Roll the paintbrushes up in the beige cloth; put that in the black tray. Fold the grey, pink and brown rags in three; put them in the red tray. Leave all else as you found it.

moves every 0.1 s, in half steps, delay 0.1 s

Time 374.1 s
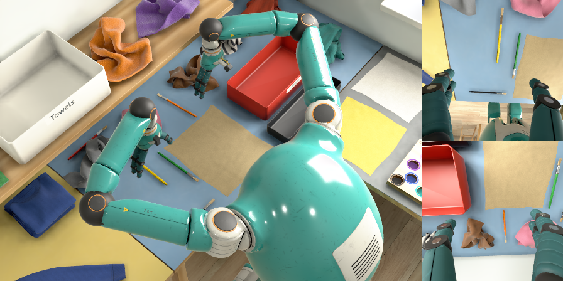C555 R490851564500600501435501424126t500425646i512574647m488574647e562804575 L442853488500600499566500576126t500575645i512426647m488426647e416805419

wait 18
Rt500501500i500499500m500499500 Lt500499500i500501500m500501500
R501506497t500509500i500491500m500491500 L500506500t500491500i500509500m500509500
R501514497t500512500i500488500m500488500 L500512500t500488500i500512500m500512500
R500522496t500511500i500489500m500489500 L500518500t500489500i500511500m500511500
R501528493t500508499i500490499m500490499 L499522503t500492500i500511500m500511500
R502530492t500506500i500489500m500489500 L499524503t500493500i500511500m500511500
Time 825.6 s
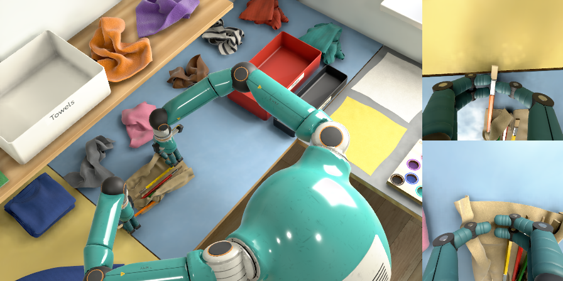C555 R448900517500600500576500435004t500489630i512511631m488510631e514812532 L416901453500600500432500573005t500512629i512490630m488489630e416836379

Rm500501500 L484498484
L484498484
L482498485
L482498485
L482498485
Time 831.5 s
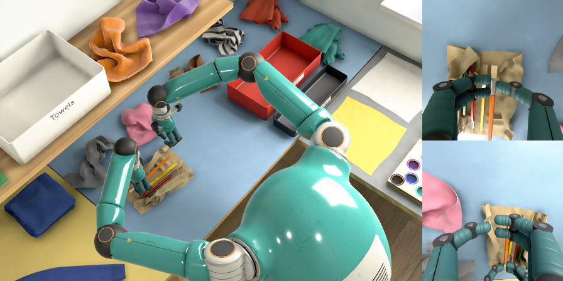C555 R448883526500600500576500435005t500489630i512511631m488511631e519804535 L424897486500600500428500569005t500513630i512490631m488490630e420838411

L503512501
L501512502
L500510500
L500508500
L500506500
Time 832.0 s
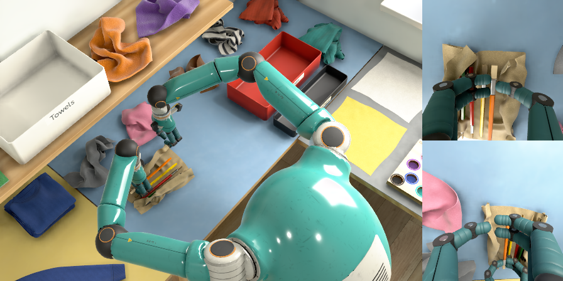C555 R448883526500600500576500435005t500489630i512511631m488511631e519804535 L424899486500600500428500570005t500513630i512490631m488490630e420840411

Lt500496497i500503498m500502499
hold
hold
hold
Lt500497499i500502499m500502499
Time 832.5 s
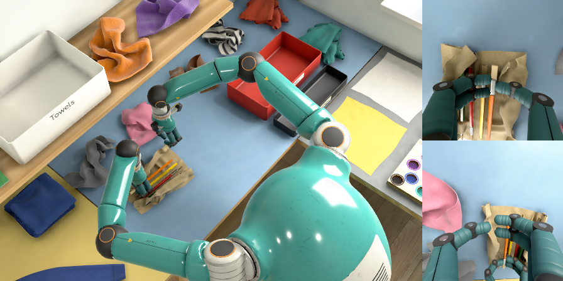C555 R448883526500600500576500435005t500489630i512511631m488511631e519804535 L424900486500600500428500570005t500512629i512490630m488490630e420840411

Lt500500499i500499500m500499500
Lt500504500i500494500m500495500
Lt500507500i500492500m500493500
Li500493500m500494500
hold
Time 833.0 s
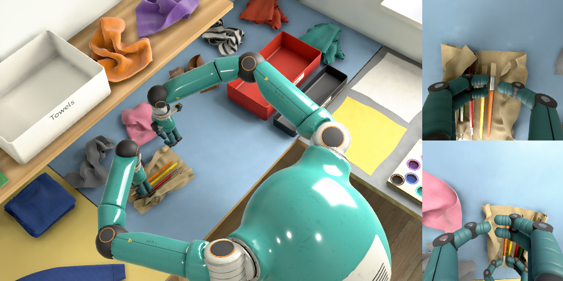C555 R448883526500600500576500435005t500489630i512511631m488511631e519804535 L424900486500600500428500570017t500518629i512483630m488484630e420840411

hold
hold
hold
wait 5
L500488500
L497472499
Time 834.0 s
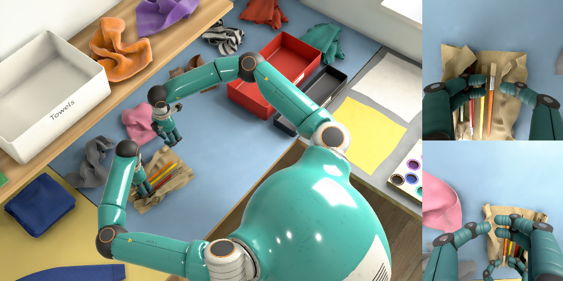C555 R448883526500600500576500435005t500489630i512511631m488511631e519804535 L424899486500600500428500570020t500520629i512482631m488482631e420839411

L490458499
L483452498500498500500
L469454497500494500500
L460460497500492500500
L464470497500494500500
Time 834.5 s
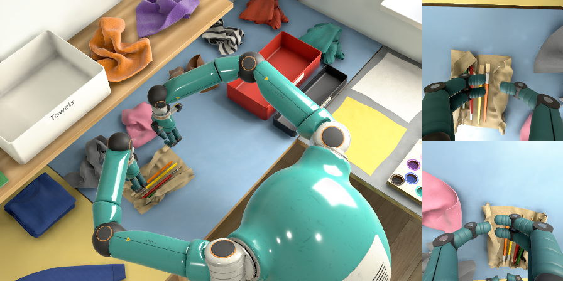C555 R448883526500600500576500435005t500489630i512511631m488511631e519804535 L418887485500600500426500567020t500520629i512482631m488482631e419833410

L473480497500496500500
L484488500
hold
L500500500
hold
hold
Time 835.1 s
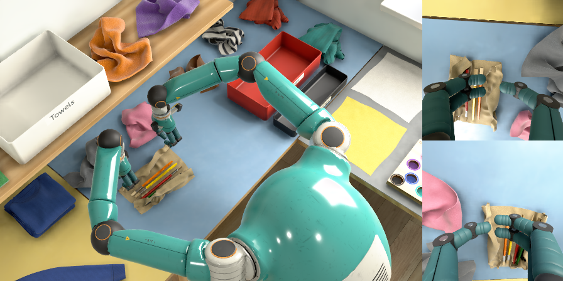C555 R448883526500600500576500435005t500489630i512511631m488511631e519804535 L414885485500600500425500566020t500520629i512482631m488482631e419832410

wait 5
Lt500505506i500495506m500495506
Lt500520515i500479515m500479515
Lt500538517i500459517m500459517
Lt500546510i500454510m500454510
Lt500534502i500469502m500469502
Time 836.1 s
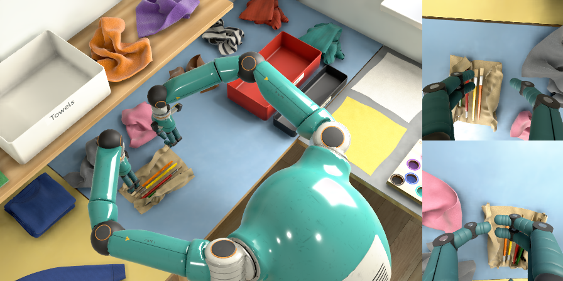C555 R448883526500600500576500435005t500489630i512511631m488511631e519804535 L414885485500600500425500566108t500562648i512437649m488438649e419832410

Lt500520497i500482497m500482497
Lt500508498m500492498
hold
hold
Rt500494506i500505505m500505505
Rt500477515i500524515m500524515
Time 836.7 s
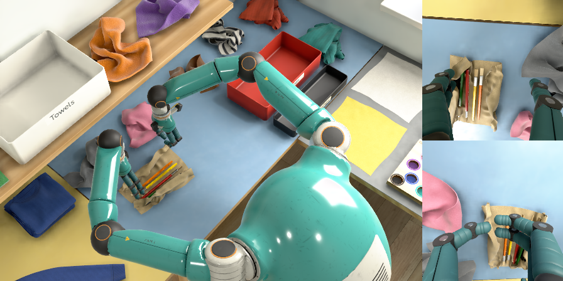C555 R448883526500600500576500435005t500489630i512511631m488511631e519804535 L414885485500600500425500566126t500575645i512426646m488426647e419832410

Rt500456518i500547518m500547518
Rt500448510i500553510m500553510
Rt500461502i500539501m500539501
Ri500520497m500520497
Rt500491498i500509498m500509498
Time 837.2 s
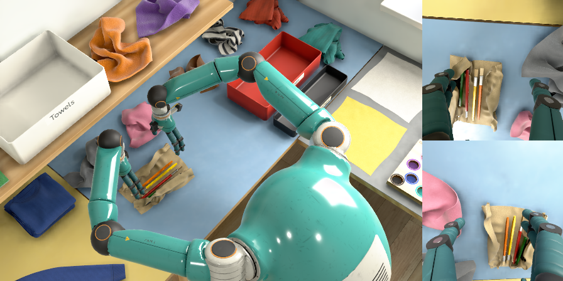C555 R448883526500600500576500435120t500432648i512568648m488568648e519804535 L414885485500600500425500566126t500575645i512426646m488426647e419832410

Rt500494498
Rt500501498i500498499m500498499 Lt500496500i500504500m500503500
Rt500510499i500488500m500488500 Lt500488500i500512500m500512500
R499502498t500511500 L501502502t500488500i500512500m500512500
R496504497t500511499i500490499m500490499 L499502503t500490500i500512500m500511500
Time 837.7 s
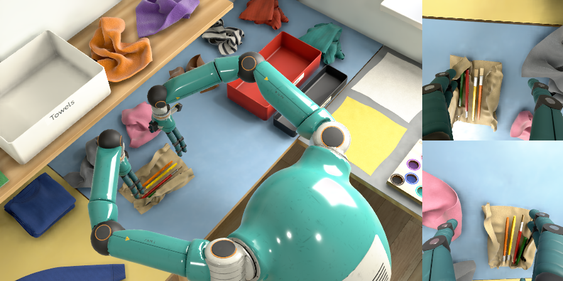C555 R448883526500600500576500435116t500433646i512566647m488566647e519804535 L414885485500600500425500566116t500567646i512435647m488434647e419832410

R495504498t500508499i500490499m500490499 L499502503t500493500i500512500m500511500
R495504498t500506500i500489500m500489500 L498502505t500494500i500512500m500511500
R496504497t500505500i500488500m500488500 Lt500495500i500512500m500511500
R495504496t500506500i500488500m500488500 L500504504t500494500i500512500m500511500
R494504497t500507500i500488500m500488500 L499504503t500493500i500512500m500511500
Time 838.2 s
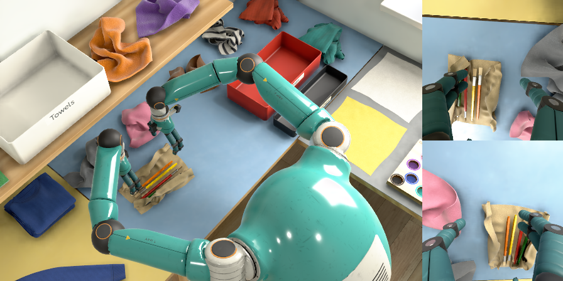C555 R447884525500600500576500435088t500444646i512549647m488549647e517805534 L414885486500600500425500566087t500556646i512452647m488450647e419832412

R495504498t500508500i500488500m500488500 L499504503499500498500t500492500i500512500m500511500
R495504498499500498500t500509500i500488500m500488500 L499502503t500491500i500512500m500511500
R495504498t500509500i500488500m500488500 L500502504t500491500i500512500m500512500
R495504496t500509500i500488500m500488500 L498502505t500491500i500512500m500512500
R495504496t500510500i500488500m500488500 L497504504t500491500i500507500m500513500
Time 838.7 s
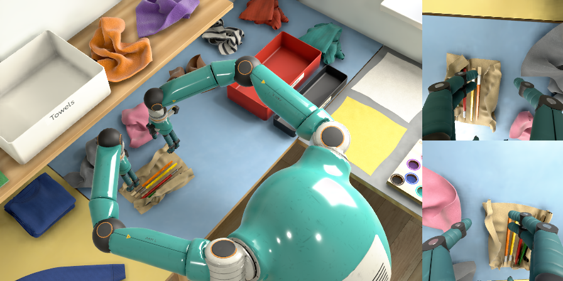C555 R445885525501600500576499435058t500457645i512532647m488532647e516807532 L414886487501600500425501566058t500544646i512470647m488467647e420832413

R495504498t500512500i500495500m500495500 L499504503t500489500i500505500m500506500
R495504498t500512500i500495500m500495500 L499504503t500488500i500504500m500506500
R495504496t500512500 L500502504t500487500
R495504496t500501499i500497499m500497499 L500502504t500498499i500503499m500504499
R495504498t500504499i500495499m500495499 L500502504t500495498i500505499m500505498
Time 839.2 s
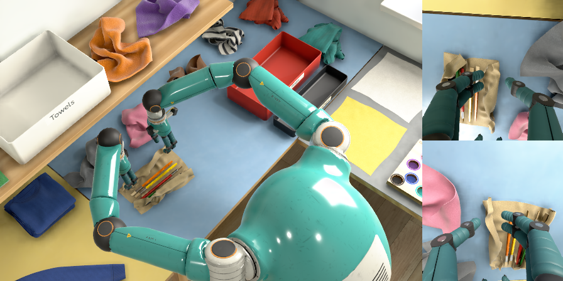C555 R444887524501600500576499435031t500474646i512522647m488522647e514808531 L413887488501600500425501566032t500527646i512478647m488478647e420833414

R495504498t500501500i500499500m500499500 L499502503t500498500i500501500m500501500
R494504497498500501500t500505500i500498500m500498500 L497502504t500494499i500502500m500502500
Rt500505499i500498499m500498499 L497504504t500494499i500502499m500502499
R496504497t500499500i500501500m500501500 L500504504t500498500i500498500m500498500
R495504496t500500501i500503501m500503501 L500504504497498499500
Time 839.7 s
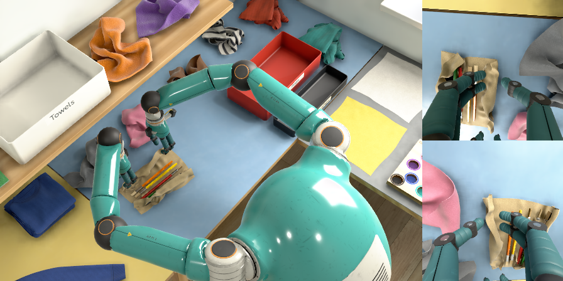C555 R443888523501600499576499435024t500478645i512519646m488518646e514809530 L413888489501600500425501566023t500522644i512481646m488482646e420833415

R494504497t500500501i500503501m500503501
R495502498499500498500 L499502503500500500500
R497502499
hold
hold
